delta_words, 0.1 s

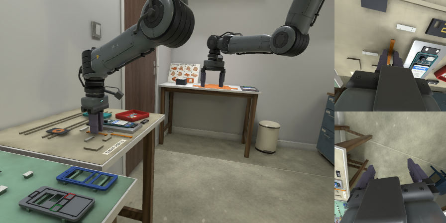R 238 103 1045, 0 100 0, 97 0 25, 94. L -249 248 696, 0 100 0, 27 0 96, 19. Base. Camera 268, 1 24 97, 100 -4 0

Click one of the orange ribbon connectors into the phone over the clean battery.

R right 0 L down 5 tipaway 0 B500500500
